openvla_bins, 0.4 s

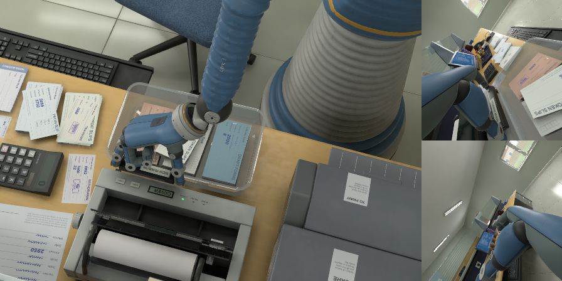R -89 -831 1858, -18 82 -53, -98 -20 3, 154, tips 26 -17 196, 37 167 199, 7 168 200, -22 168 194. L -165 72 1619, -15 74 66, 96 27 -8, 103, tips 26 14 197, 26 -159 199, 11 -72 101, -19 -69 90. Camera 2350, 3 -47 -88

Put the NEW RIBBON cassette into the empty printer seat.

128 128 128 128 128 128 255 128 128 128 128 128 128 128 128 128 128 128 128 158 180 104 128 126 127 147 128 128 128 128 128 128 128 128 128 128 128 128
